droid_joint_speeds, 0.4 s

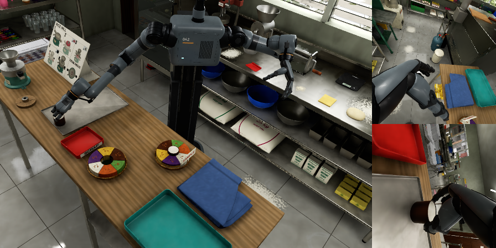R joints -30 33 29 91 6 -36 2, 264 -766 59, -17 -56 -81, 91 -40 9, 35, tips 17 10 124, 26 79 125, 6 44 72, -13 40 65. L joints 3 75 24 133 78 -83 111, 513 305 430, 32 -70 -64, -61 -67 42, 96, tips 17 13 122, 29 -106 124, 6 -107 125, -18 -107 121. Torso joints 801. Base. Camera 1587 -309 1188, -73 15 -67, 12 99 9

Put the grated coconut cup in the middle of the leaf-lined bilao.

[-0.09, 0.07, 0.05, 0.17, 0.11, -0.13, 0.00, 0.80, 0.000, 0.005, 0.000, 0.000, -0.008, 0.000, 0.000, 0.000, -0.009, 0.000, 0.000, -0.009, 0.00, 0.00, 0.00, 0.00, 0.00, 0.00, 0.00, 0.00, 0.000, 0.000, 0.000, 0.000, 0.000, 0.000, 0.000, 0.000, 0.000, 0.000, 0.000, 0.000, 0.000, 0.000, 0.000, 0.000]
